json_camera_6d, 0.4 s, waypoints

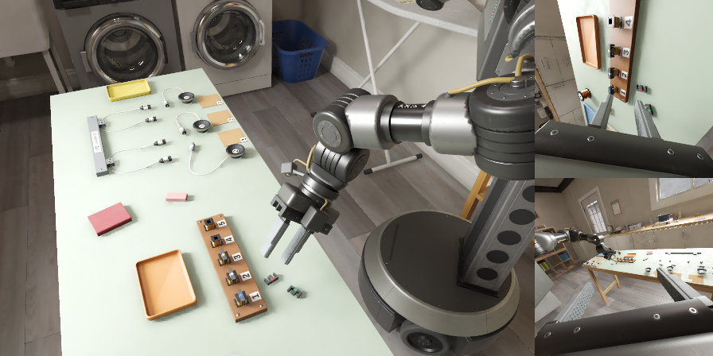R 278 -525 1108, -50 67 -55, -86 -32 40, 110. L 18 134 723, -52 84 18, 77 36 53, 37. Camera 654, 0 -75 -66
{"right": {"position": [0.278, -0.525, 1.108], "rotation": [-0.094, -0.673, -0.734, -0.860, -0.316, 0.400], "gripper": 0.110}, "left": {"position": [0.018, 0.134, 0.723], "rotation": [-0.377, -0.416, 0.827, 0.768, 0.358, 0.531], "gripper": 0.037}}

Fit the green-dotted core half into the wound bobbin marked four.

{"right": {"position": [0.278, -0.525, 1.108], "rotation": [-0.094, -0.672, -0.734, -0.860, -0.316, 0.400], "gripper": 0.110}, "left": {"position": [0.052, 0.161, 0.719], "rotation": [0.357, -0.058, 0.932, 0.858, 0.416, -0.302], "gripper": 0.038}}
